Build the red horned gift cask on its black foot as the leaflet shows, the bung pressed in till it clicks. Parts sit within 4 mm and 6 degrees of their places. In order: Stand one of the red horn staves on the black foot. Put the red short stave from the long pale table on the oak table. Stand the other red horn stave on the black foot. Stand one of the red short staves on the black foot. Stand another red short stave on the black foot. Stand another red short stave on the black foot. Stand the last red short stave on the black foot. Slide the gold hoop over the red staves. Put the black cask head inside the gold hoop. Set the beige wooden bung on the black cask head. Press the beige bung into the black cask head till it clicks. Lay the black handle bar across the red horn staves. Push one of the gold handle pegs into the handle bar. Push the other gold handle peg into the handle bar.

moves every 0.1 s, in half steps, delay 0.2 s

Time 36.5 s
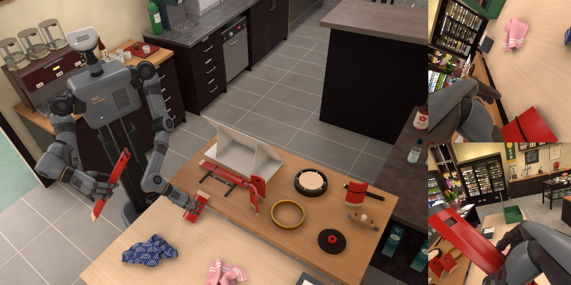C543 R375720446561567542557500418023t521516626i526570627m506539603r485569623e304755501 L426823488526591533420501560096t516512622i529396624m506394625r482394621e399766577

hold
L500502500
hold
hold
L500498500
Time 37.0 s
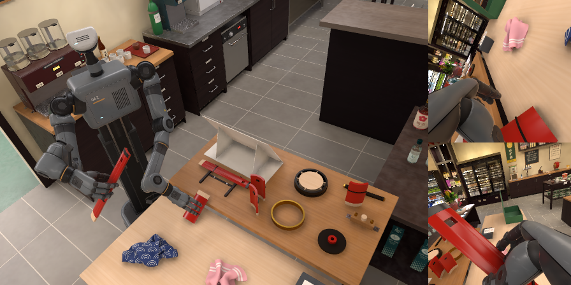C543 R375720446561567542557500418023t521516626i526570627m506539603r485569623e304755501 L426824488525591533420501560096t516512622i529396624m506394625r482394621e399766577

hold
Lr500501501
Lt501501500m500499500r502521501
Lr504552486
Li500498499r504559461
Lr503540448
Lr500514461
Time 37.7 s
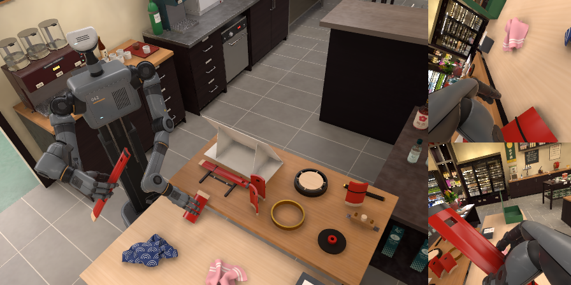C543 R375720446561567542557500418023t521516626i526570627m506539603r485569623e304755501 L426823488525591533420501560096t517512622i529396624m506394625r484420620e399766577

Lr500502482
hold
L501506502
L506540513501502502500
L514572523501506504500
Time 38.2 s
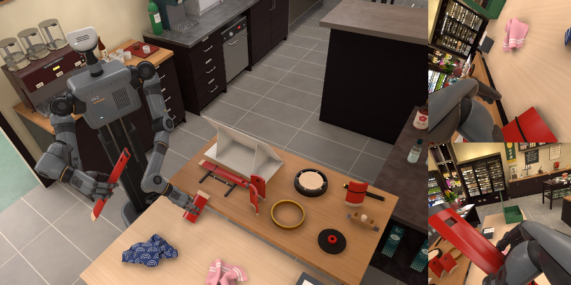C543 R375720446561567542557500418023t521516626i526570627m506539603r485569623e304755501 L426823488525591533420501560096t517513622i529398625m506394625r487460567e399766577

L517574526
L513562521
L509546514
L507534508
L504518505
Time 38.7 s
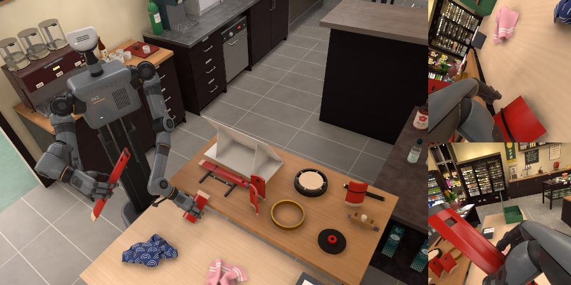C543 R375720446561567542557500418023t521516626i526570627m506539603r485569623e304755501 L429839493525591533422499562096t517512622i529398625m506394625r487460567e398768579

hold
hold
Lt500497501i500501500m500502500
Lt499492502i499506500m500508500
Lt499488502i499510500m500511500
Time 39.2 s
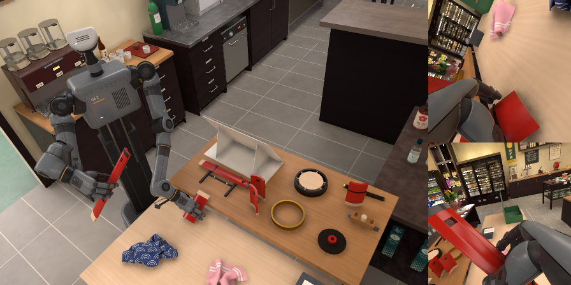C543 R375720446561567542557500418023t521516626i526570627m506539603r485569623e304755501 L430843494525591533422499562096t517512622i529398625m506394625r487460567e398768579

Lt500489501m500511500
Lt500489500i499507499m500511500
Lt500501500i500498500m500499500
L500500500t500498501i500500501m500498500r500500498
Lt500494502i500503501m500499500r500500497
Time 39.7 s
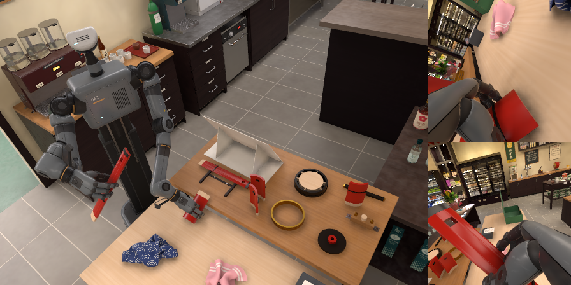C543 R375720446561567542557500418023t521516626i526570627m506539603r485569623e304755501 L430843494525591533422499562077t517501624i528407625m506407625r487460567e398768579

Lt500491502m500503500r500500497
Lt500492501r500500497
Li500505500r500500497
Lr500500497
Lr500500497
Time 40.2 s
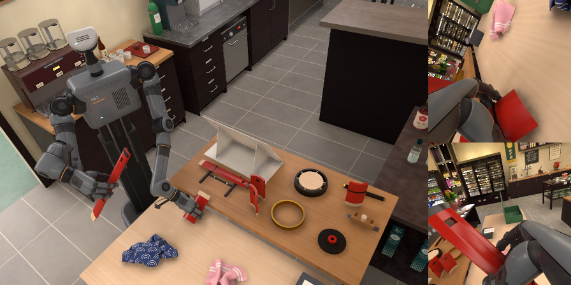C543 R375720446561567542557500418023t521516626i526570627m506539603r485569623e304755501 L430843494525591533422499562077t516500625i528406625m506407625r487460563e398768579

L500498500i500506501m500503500r500500497
L500488500
L501476502t501493501r500499498
L501464502
L501456502
L498452501t501492500r500499499
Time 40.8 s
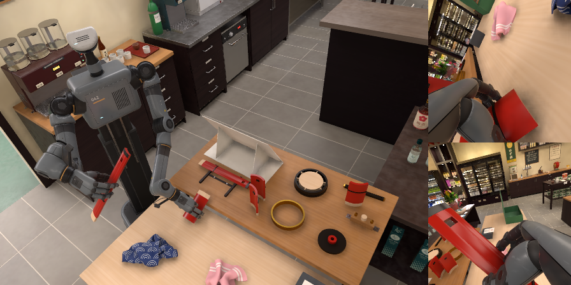C543 R375721446561567542557500418023t521516626i526570627m506539603r485569623e304755501 L430841494525591532422499562077t516500625i528407625m506407625r487459559e399768580

L501454502
L501470502
Li500507500m500503499r500499499
hold
hold
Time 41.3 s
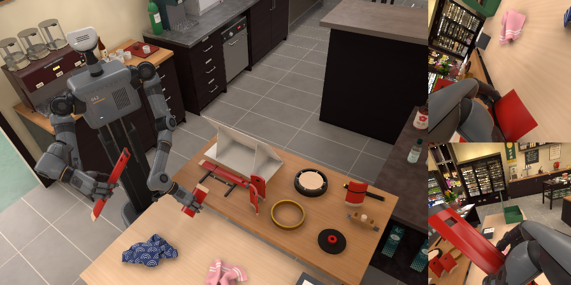C543 R375720446561567542557500418023t521516626i526570627m506539603r485569623e304755501 L430830494525591532422499562076t517499624i528406625m506407625r487458557e401770583

L518494498499504511500t500491501e522496504
L539488496496506522500e541492510
L551480495493506530500e545492515
L553474494487506533500
L555468493480504531500
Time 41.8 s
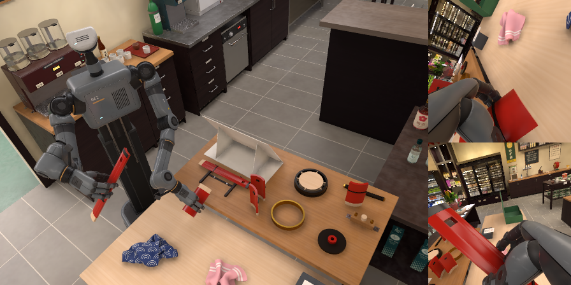C543 R374720446561567542557500418023t521516626i526570627m506539603r485569623e304755501 L434829494518593531423493564075t516500624i528408625m506408624r486457556e405769584

L555466495477502528500
L553464496474502525500
L551462496472500524500
L549462497471498520500
L546464498468496518500
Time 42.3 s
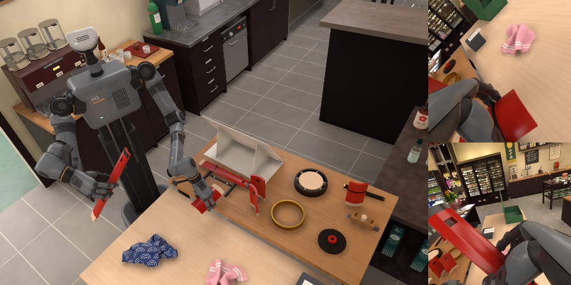C543 R375720446561567542557500418023t521516626i526570627m506539603r485569623e304755501 L448821491491599513430484569075t516499624i528407625m506408624r486457556e415768590

L542466499467496516500
L540468502467494515500
L537470503466494513500
L535472504466492511500
L532474502465492509500
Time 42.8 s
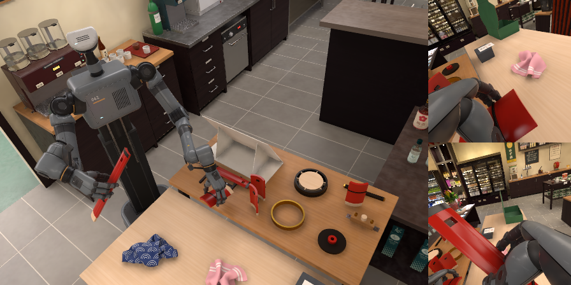C543 R375720446561567542557500418023t521516626i526570627m506539603r485569623e304755501 L459811489473595483429493570075t516499624i528408625m506408624r486457556e418769597

L528476504465492509500
L526478504464490507500
L523480505466488506500
L521480506466488506500t502491501
L521484508466486506500
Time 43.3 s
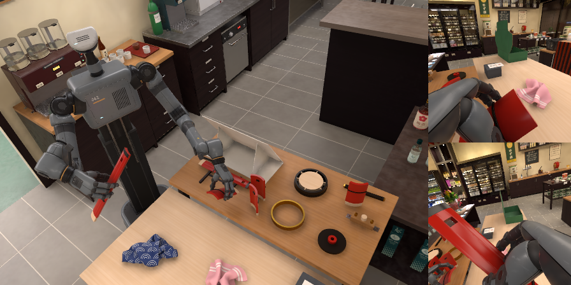C543 R375720446561567542557500418023t521516626i526570627m506539603r485569623e304755501 L467805489468583454425507565075t516499624i528408625m506408624r486457556e417772604

L518488509467486508500
L515488508466484506500
L513490507466482506500
L511492507469482508500
L511496507469482508500
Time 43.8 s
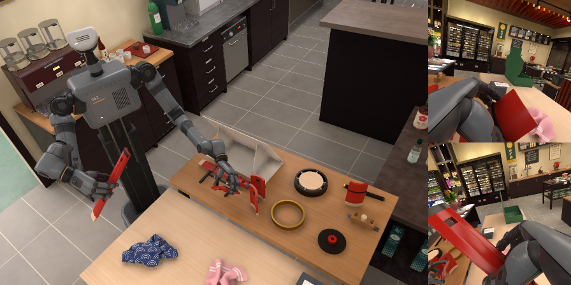C543 R375720446561567542557500418023t521516626i526570627m506539603r485569623e304755501 L474799490472559424415522548075t517500624i528407625m506408624r486457556e412775609

L509498510469480508500
L507502508471480509500
L506502506472478511500
L504506507474476512500
L504510507476476512500
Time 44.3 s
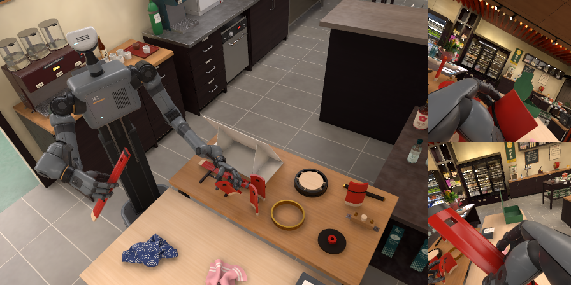C543 R375720446561567542557500418023t521516626i526570627m506539603r485569623e304755501 L477797491484532407407526525075t517500624i528407625m506408624r486457556e406777610

L502512506477476514500
L502514506478474515500
L503518503479472515500
L503522503482472516500e473496467
L503526501485472519500e480494471
